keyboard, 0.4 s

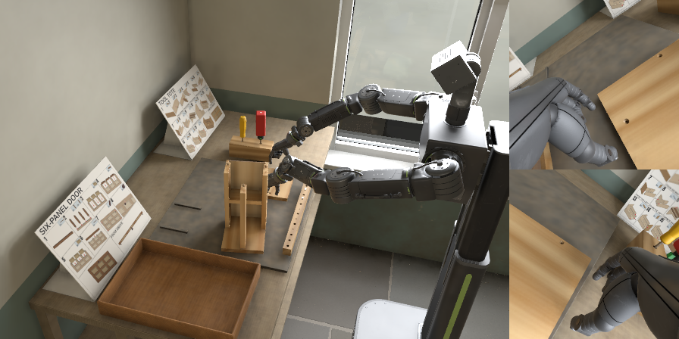R 122 1266 1807, -4 98 -17, -97 1 23, 37, tips 13 5 105, 13 73 106, 5 36 63, -8 34 56, -18 33 50. L 72 1255 1591, 4 98 17, 97 0 -23, 37, tips 13 -5 104, 13 -73 105, 5 -37 62, -8 -34 56, -18 -33 50. Base. Camera 2134, 1 58 81, 100 -2 0

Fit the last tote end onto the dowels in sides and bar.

L> f4
